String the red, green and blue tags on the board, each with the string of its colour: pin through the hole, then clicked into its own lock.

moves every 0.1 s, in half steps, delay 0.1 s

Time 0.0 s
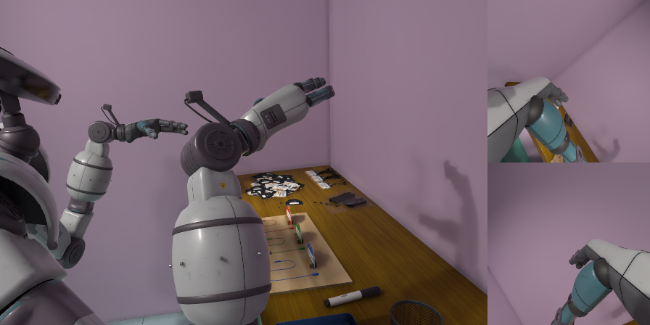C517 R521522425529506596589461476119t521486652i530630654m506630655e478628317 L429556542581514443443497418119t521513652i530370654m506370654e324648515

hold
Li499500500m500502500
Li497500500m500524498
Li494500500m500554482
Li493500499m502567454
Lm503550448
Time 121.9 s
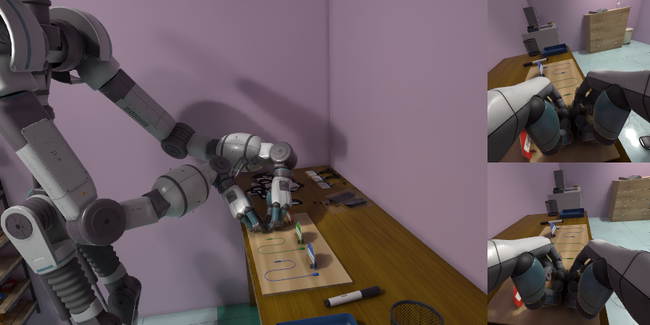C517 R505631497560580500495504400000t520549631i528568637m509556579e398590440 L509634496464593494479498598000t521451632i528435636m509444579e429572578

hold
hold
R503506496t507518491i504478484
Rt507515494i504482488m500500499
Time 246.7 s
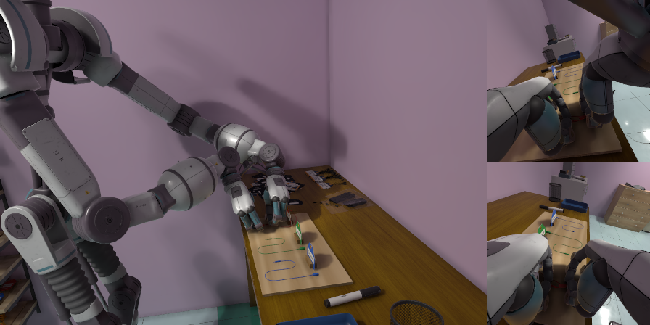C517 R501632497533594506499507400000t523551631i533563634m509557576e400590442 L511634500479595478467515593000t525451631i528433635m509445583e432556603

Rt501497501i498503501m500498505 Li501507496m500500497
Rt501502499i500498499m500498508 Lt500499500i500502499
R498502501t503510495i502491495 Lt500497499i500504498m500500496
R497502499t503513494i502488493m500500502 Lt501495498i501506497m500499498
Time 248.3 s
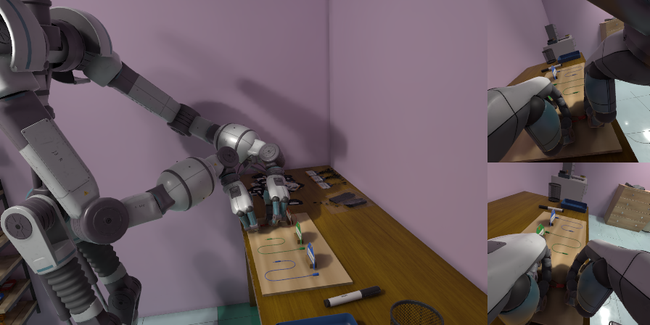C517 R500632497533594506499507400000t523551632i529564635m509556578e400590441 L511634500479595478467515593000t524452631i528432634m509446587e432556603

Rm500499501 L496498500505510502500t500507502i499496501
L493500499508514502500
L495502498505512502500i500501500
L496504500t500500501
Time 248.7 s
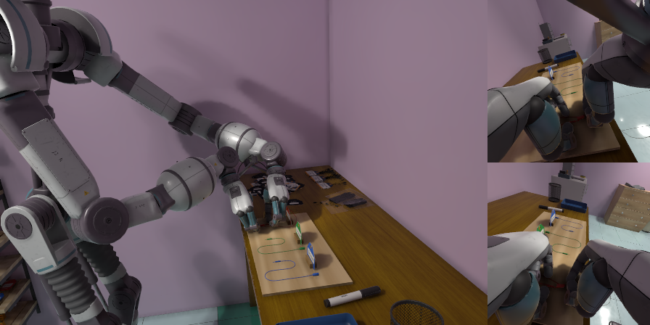C517 R500632497533594506499507400000t522551632i528564635m509556578e400590441 L511633500477595481471512595005t524460633i527423636m509446592e434555602

L496506502500502500500
L496508502t501498502
L497508499t501498502i500501500
hold
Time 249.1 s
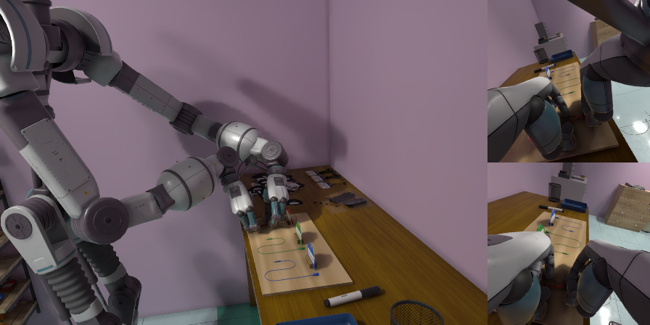C517 R500632497533594506499507400000t522551632i528564635m509556578e400590442 L510633500476596483475510596005t524460633i527424636m509446593e435554601

Lt501499501
hold
L497506499500504500500t500499500i500503499
L497504499504512503500t499497500i500505500
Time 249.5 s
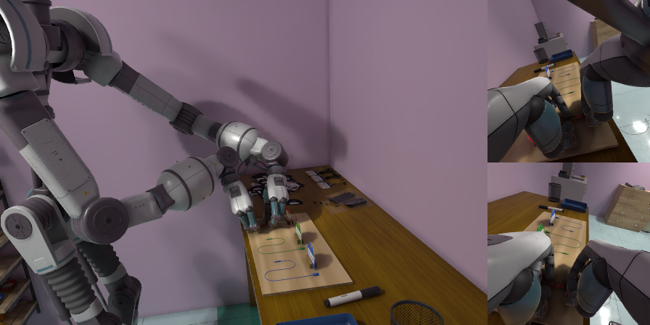C517 R500632497533594506499507400000t522551632i528564635m509556578e400590442 L510633500476596484475510596002t525458633i527425636m509446593e435554601

L497502499506516503500t499497500i500505500e525488482
L499502498504512503500t500497500i501505500
L499504498t500497501i501505500
L500504500500500500500t500497501i500505500
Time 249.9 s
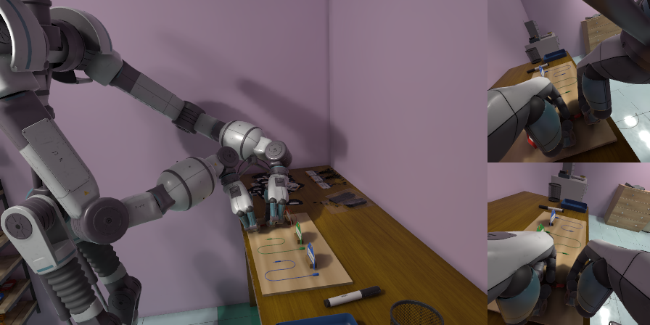C517 R500632497533594506499507400000t522551632i528564635m509556578e400590442 L509633501474596488483507598000t524455633i527430636m509446593e438553599

Lt500497501i500503500
Lt500497500
Lt500500499
Lt500497498i501505497m500500498
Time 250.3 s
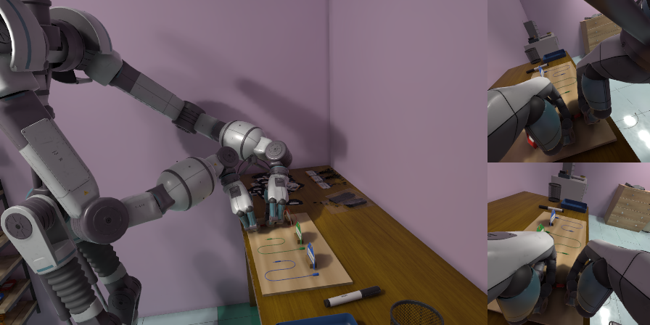C517 R500632497533594506499507400000t522551632i528564635m509556578e400590442 L509633501474596489483507598000t524452633i528434636m509446593e438553599

Lt501494497i502508496m500501496
Lt501493497i502509495
Lm500500496
Lt500492497m500500496
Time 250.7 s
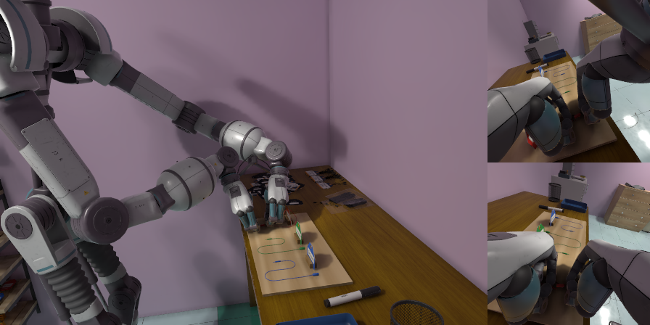C517 R500632497533594506499507400000t522551632i528564635m509556578e400590442 L509634500474596489483507598000t525452633i528434636m509447589e439553599

Lm500500496
Lm500500496
hold
Lm500500496
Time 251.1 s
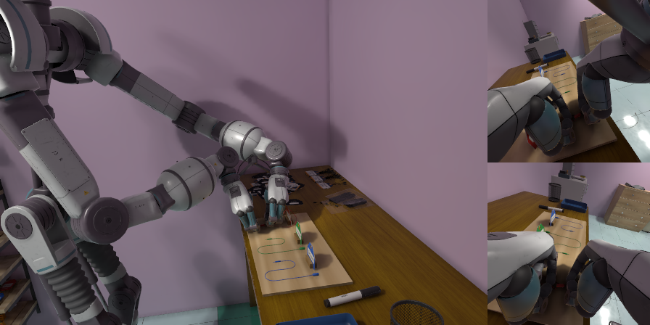C517 R500632497533594506499507400000t522551632i528564635m509556578e400590442 L509634501474596489483507598000t525452633i528434636m509446585e439553599

hold
Ri501494497m500500501 L500502500498498501500
R500500500500498500500t502501499i500499498m500499506 L503500501496492502500m500499498
R498500501500494500500t502494501i499507500m500501509 L506500503495486503500
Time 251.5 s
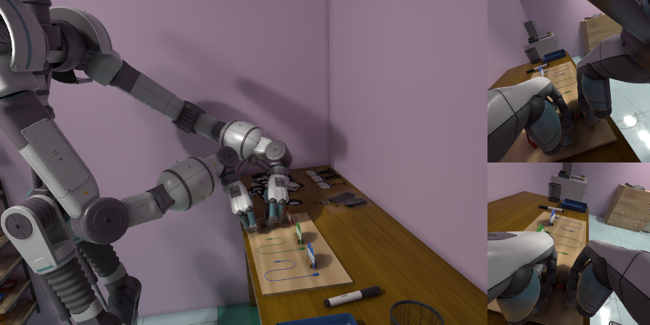C517 R500632497533594506499507400000t522551632i528564635m509556578e400590442 L509634500473596488483507598000t525452633i528434636m509446581e438553599

R499498503501490502500t502491502i499510501m500499512 L507498505493480504500t501493497i501508495m500498498
R500496504499486503500 L505498502493478504500t500496498i500506497
R501498506497486504500t500495501i499505501e511496483 L503500501492476502500t500497498i500505497
R503500505497486504500m499500503 L500502500494478501500i501504497
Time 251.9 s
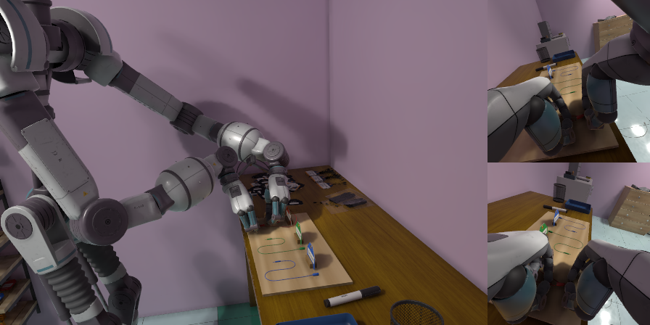C517 R500631497532594508506506400000t524544633i527573635m509554590e400590439 L511633501473594481470511595000t524452633i528434636m509444579e435554601

R506502503498488501500 L496506502496482500500t501496498i501505497
R509502504500492500500 L499502498497488499500
R508502502 Lt501497499i501504498m500500501
R508502502
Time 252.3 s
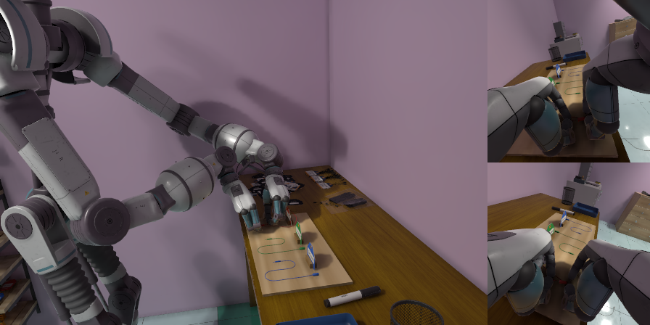C517 R501631498530595509514505401002t524542633i527575636m508554593e402589437 L511633500476594474458514590000t524453633i528434636m509444579e431556605

R505502502
R504502503
R503502501
hold
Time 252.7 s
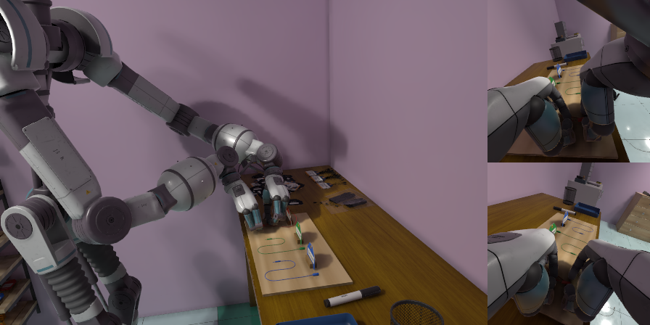C517 R502631499530595509514505401002t524542633i527575635m508554593e403589438 L511633500476594474457514589000t525453633i528435636m509444579e430556605

Lt500496498
Lt501495498i501505497
L498502501499500498500t501494497i501507496
L496502502500498496500t501493497m500500499
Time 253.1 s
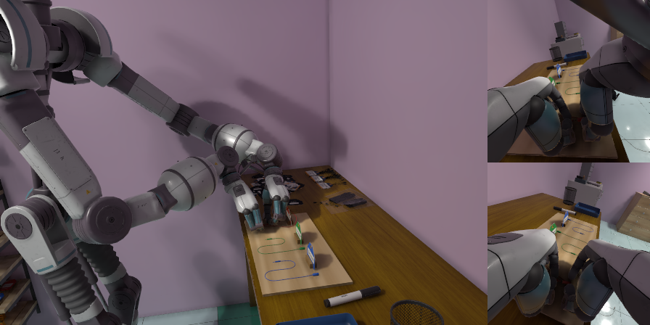C517 R502631499530595509514505401002t524542633i527575635m508554593e403589438 L511633500476594474458514589000t525453633i528435636m509444579e430556605

L496502500501498493500t501494497
Lt501493497
Ri500501500 L497502499i502508495
L497502499t501492497i502509495
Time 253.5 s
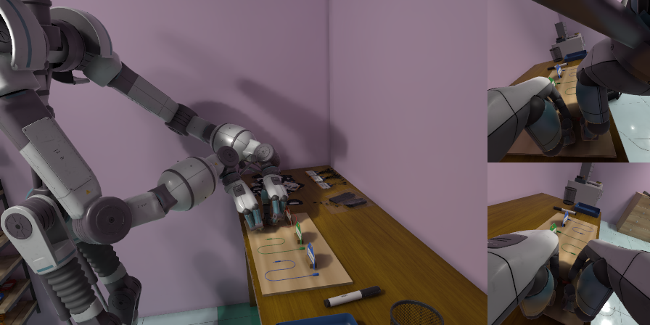C517 R502631499530595509514505401002t524542633i527575635m508554593e403589438 L510633500480594474457515589000t524452633i528434636m509444579e429556606

L496502497t501492496
L496502497
L496502497
L497502499
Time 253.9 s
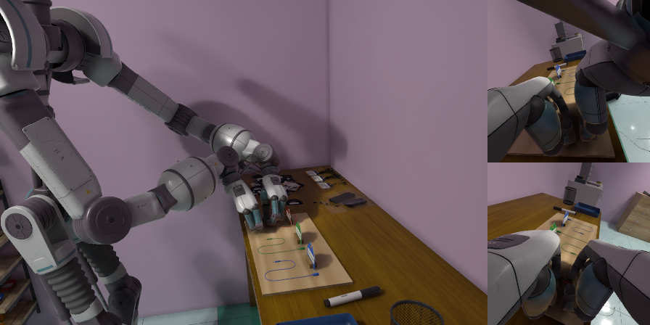C517 R502631499530595509514505401002t524542633i527575635m508554593e403589438 L510633500480594474457515589000t525452633i528434636m509444579e429556607

Ri499501501 L497500499t501495498i501507495
Lt500498500i500504497
Lm500500501
Ri500500501 Lm500500502
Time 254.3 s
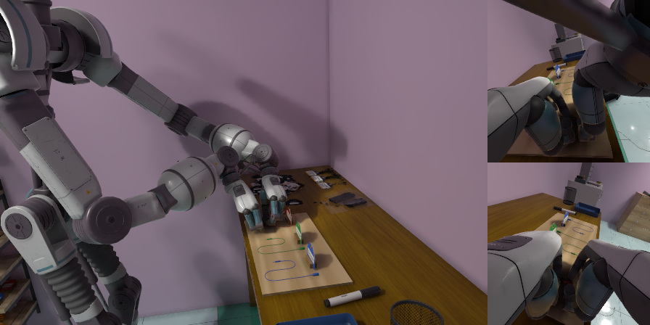C517 R502631499530595509514505401002t524542633i527575635m508554593e403589438 L509633500480594474457515589000t525451632i528435636m509444579e428556607

hold
hold
hold
Lm500501501
R500502500500498500500
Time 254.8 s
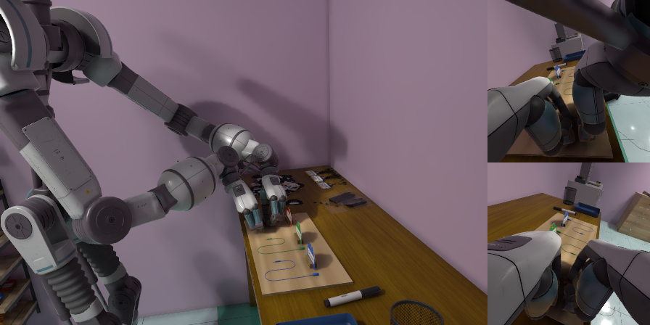C517 R502631499530595509514505401002t524541633i527575636m508554593e403589438 L509633500480594474457515589000t524451632i528435636m509444580e428556607

R497502499
R495502498497496499500
R495502498i499501500
R496502497 L500498500
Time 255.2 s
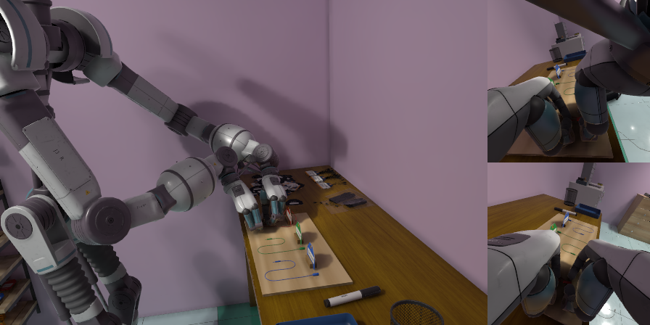C517 R501631499530595508517504401002t524542633i527575636m508554593e403589437 L509633500480594474457515589000t524451632i528435636m509445581e428556607

R497502499
L503500501
hold
hold
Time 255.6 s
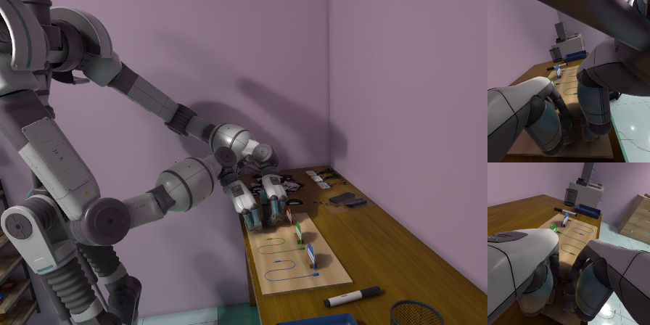C517 R501631499530595508517503401002t524542633i526575635m508554593e402589437 L509633500480594474457515589000t524451632i528435636m509445581e429556607

Rt500501500i500499500
Rt500504500i501496500
Rt500505500i501495500
Ri501495500
Rt500503500i500495500
Rt500503500i500495500
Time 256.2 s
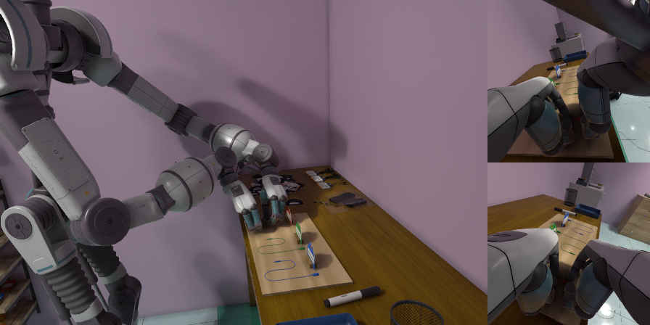C517 R501631499530595508517503401000t524545633i527571635m508554593e402589437 L509633500480594474457515589000t524451632i528435636m509445581e429556607

Rt500503500i500495500
Rt500500499i500498499
Rt500503498i501496498m500500498
Rt500504498m501500496
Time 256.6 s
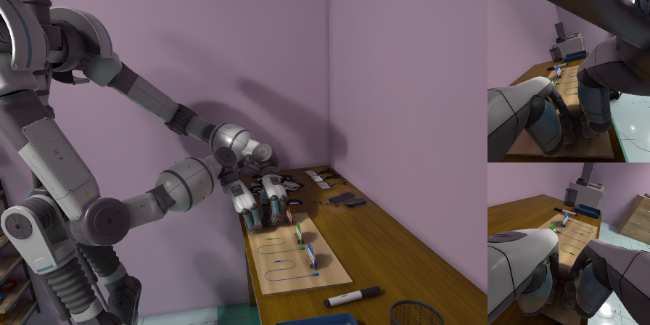C517 R501631498530595508517504401000t524547633i527568636m508554593e402589437 L509633500480594474457515589000t524451632i528435636m509445581e429556607

Ri501496498
Rm500500496
Rm500500497
hold
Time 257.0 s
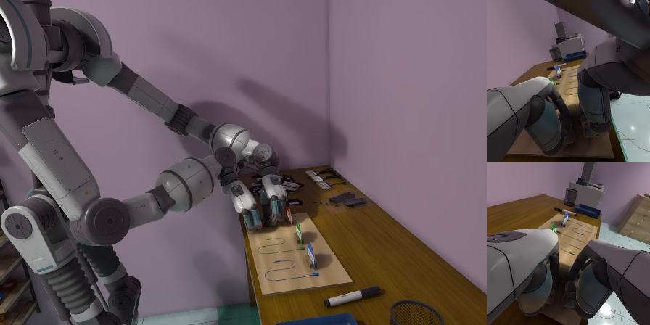C517 R501631499530595508517504401000t524547633i528567636m509554588e402589437 L509633500480594474457515589000t524451632i528435636m509445581e429556607

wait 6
Rm500500501
hold
hold
Rm500500501 Lm500500502
Lm500500503
Lm500500504
Lm500500503
hold
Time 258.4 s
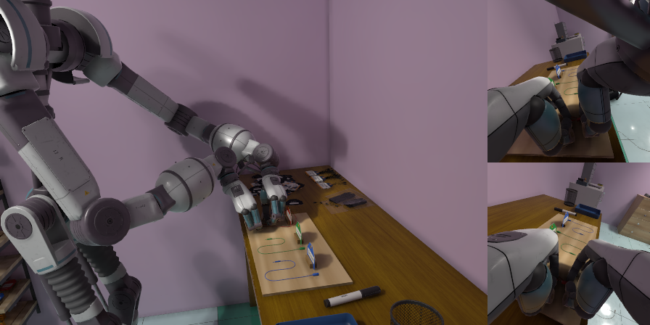C517 R501631499530595508517504401000t524547633i528567636m509554588e402589437 L509633500480594474457515589000t524451632i528435636m509445585e429556607

Lm500500502
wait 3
Lm500500499
Lm500500498
Rm500500499 Lm500500497
Rm500500498 Lm500500497
Lt501499500i501504498
Rm500500498 Li501503498
Rm500500498 Lt500499500
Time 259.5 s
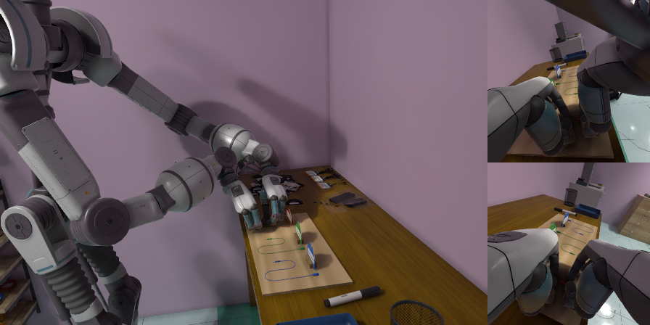C517 R501631499530595508517504401000t524547633i528567636m509554587e402589437 L509633500480594474457515589000t524451632i528435636m509445583e429556607

Lm500500502
Rm500500501 Lt500498499i500504497
Rm500500502 Lm500500503
Rm500500503 Lt500497499
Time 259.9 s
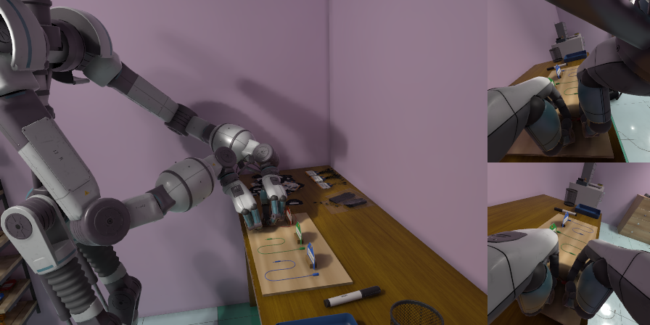C517 R501631499530595508517504401000t524547633i528567636m509554586e402589437 L509633500480594474457515589000t524452633i528435636m509445585e429556607

Li501505497
Lt501496499m500500499
Lt501495498i501506497
Li501506496m500500498
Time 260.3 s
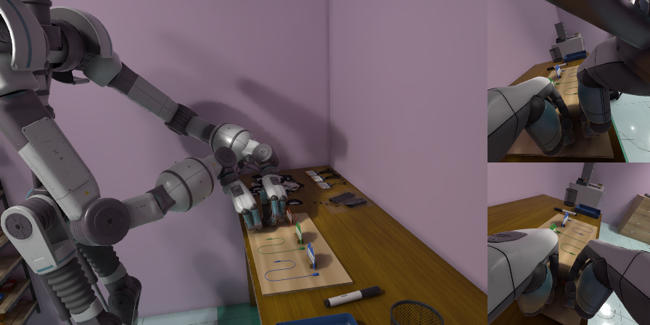C517 R501631499530595508517504401000t524547633i528567636m509554588e402589437 L509633500480594474457515589000t524452633i528435636m509445586e429556607

Lt501494498i501507496
Lt501494497m500500498
Lt501493497i502508495
Lm500500498
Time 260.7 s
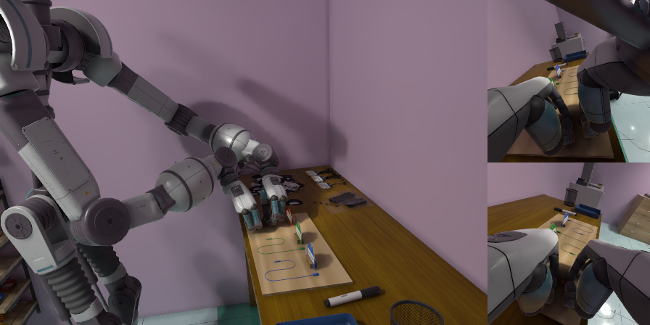C517 R501631499530595508517504401000t524547633i528567636m509554588e402589437 L509633500480594474457515589000t524451633i528435636m509445584e429556607

Lt501492496i502509494m500499498
hold
hold
Lt501491495i502511493m500500498
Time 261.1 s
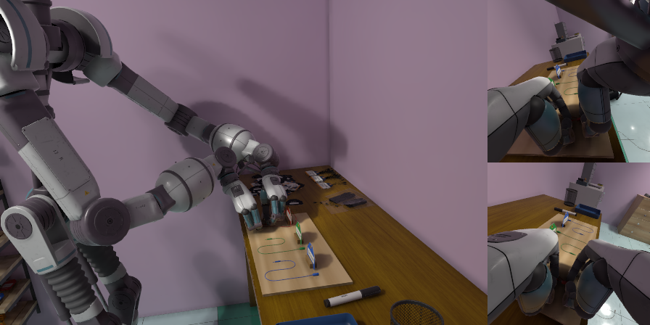C517 R501631499530595508517504401000t524547633i528567636m509554588e402589437 L509633500480594474457515589000t524451633i528435636m509444581e429556607

hold
hold
R500500500
R500498500
Rm500500501
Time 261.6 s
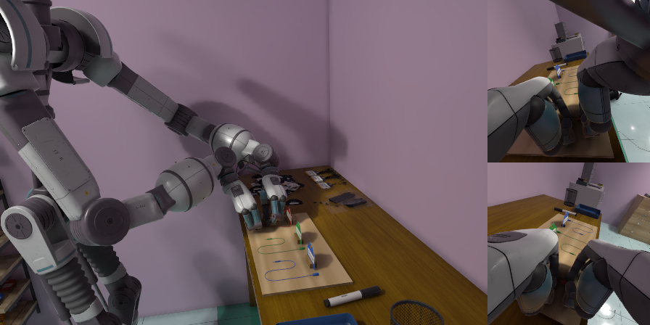C517 R501631499530595509517504401000t524547633i528567636m509554588e402589437 L509633500480594474457515589000t524451633i528435636m509445580e429556607

Ri501496498m499500500
Rt501505498i501495498m500500498
Ri501495497m500500497
Rt501506497i500494497m500500497
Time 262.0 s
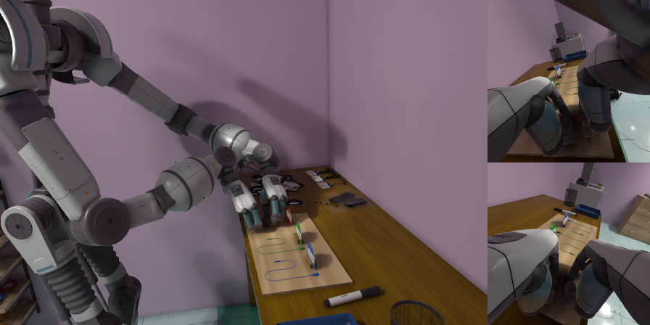C517 R501631498530595508517504401000t524547633i528567636m508554587e402589437 L509633500480594474457515589000t524451633i528435636m509445580e429556607

Rt501507497i501494497m500500497
R502500499501500502500
R502498499504500507500t501508496i501493496m500500498 L498500501496500497500
R502496499506500511500 L498498501495500496500
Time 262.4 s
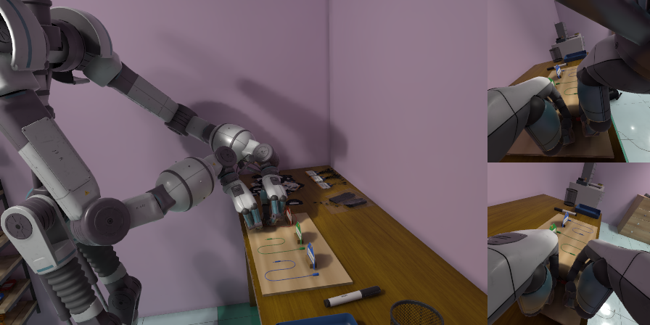C517 R501631498529595509517504401000t524547634i528567636m509554584e402589437 L509633500480594474457515589000t524451633i528435636m509445580e429556607

R503496501505500513500t502509495i502491495m500501498 L498498501495500496500
R503498501504500512500 L500498500495500496500
R500500500505500509500t502510495i502490495m500501497 L501500502496500497500
R500500500t502511494i501490494m500500498 Lt502488494i503513491m500499499
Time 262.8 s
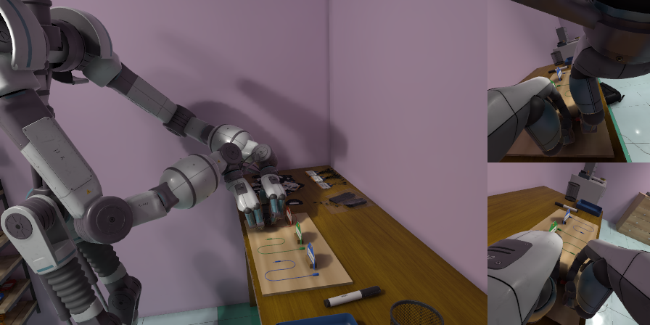C517 R501630498521597512516509402000t524547634i529567636m509555582e404588438 L509633500483594471458520588000t524451633i528435636m509445580e427557608

R500498500501500502500i500489494m500500499
Rm500500499 Lt502490495i502511493
Rt502511494
Rm500500499
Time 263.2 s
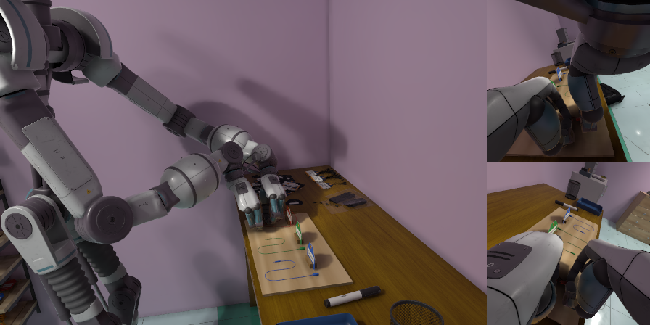C517 R501630498520597513516510402000t524547634i527566636m509556580e404588438 L509633500483594470458520588000t524451633i528435636m509444579e426557608

Rm500500499
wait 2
R501502502
L497500499
R503500501
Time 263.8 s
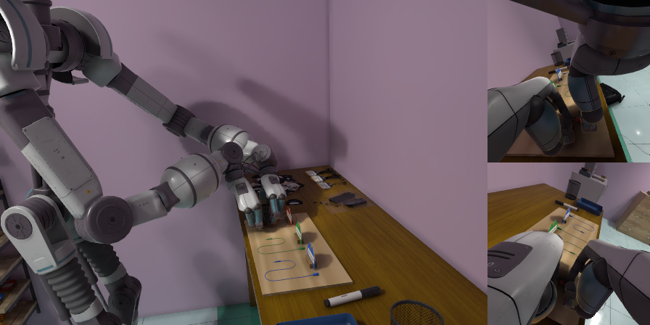C517 R501630499520597513516510402000t524547634i527566636m509556579e404588438 L509633500483594470458520588000t524451633i528435636m509444579e426557608

Rt502513493i502488493 Lt502489495i502512492
R503500501t502515492i503486492 L496500497t503487494i503514491
R503500501t503517491i503484490 Lt503485492i503516489
Rt504519489i504483488 Lt503485491i501518486
